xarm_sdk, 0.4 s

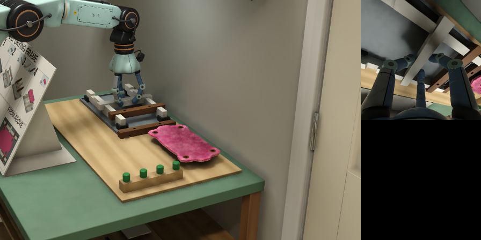R 691 147 53, -1 -6 -100, 0 -100 6, 35, tips 0 -23 150, 23 14 147, -23 13 147. Base. Camera -69 -1434 732, 48 79 -39, 86 -51 3
arm.set_servo_cartesian([691.1, 146.9, 52.6, 176.6, 0.3, -0.3])
arm.set_gripper_position(206)
arm.move_thumb(0.0, -22.5, 149.8)
arm.move_index(22.9, 13.6, 147.2)
arm.move_middle(-23.0, 13.4, 147.5)
base.move(0.0, 0.0, 0.0)

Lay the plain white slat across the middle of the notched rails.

arm.set_servo_cartesian([691.1, 146.7, 52.4, 176.6, 0.3, -0.3])
arm.set_gripper_position(422)
arm.move_thumb(0.0, -45.4, 146.7)
arm.move_index(42.2, 24.5, 146.2)
arm.move_middle(-41.9, 24.1, 146.5)
